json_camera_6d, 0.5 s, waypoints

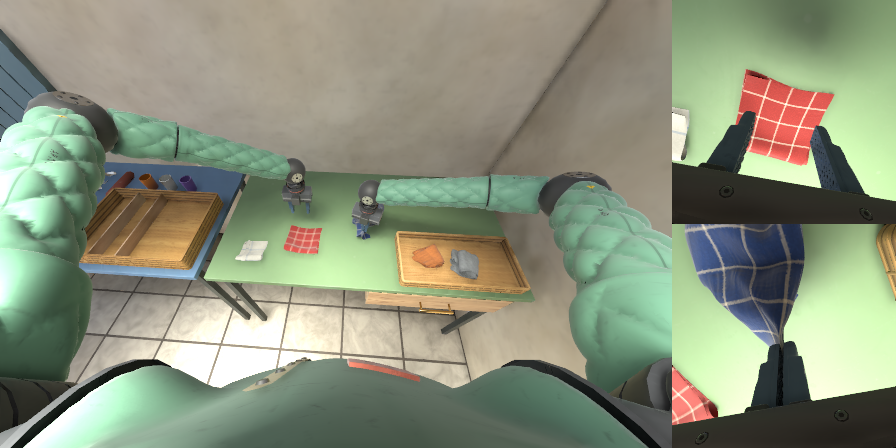R 121 17 945, 0 61 80, 92 31 -24, 2. L -151 -60 954, 0 61 79, 100 4 -3, 55. Base. Head 0 52. Camera 1666, 0 -61 -80
{"right": {"position": [0.121, 0.017, 0.945], "rotation": [0.393, -0.732, 0.557, 0.920, 0.311, -0.240], "gripper": 0.002}, "left": {"position": [-0.151, -0.060, 0.954], "rotation": [0.055, -0.791, 0.609, 0.999, 0.044, -0.033], "gripper": 0.055}, "base": [0.000, 0.000, 0.000], "head": [0.001, 0.909]}

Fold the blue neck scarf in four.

{"right": {"position": [0.121, 0.084, 0.939], "rotation": [0.224, -0.775, 0.591, 0.975, 0.177, -0.137], "gripper": 0.000}, "left": {"position": [-0.151, -0.060, 0.954], "rotation": [0.055, -0.791, 0.609, 0.999, 0.044, -0.032], "gripper": 0.055}, "base": [0.000, 0.000, 0.000], "head": [0.003, 0.908]}
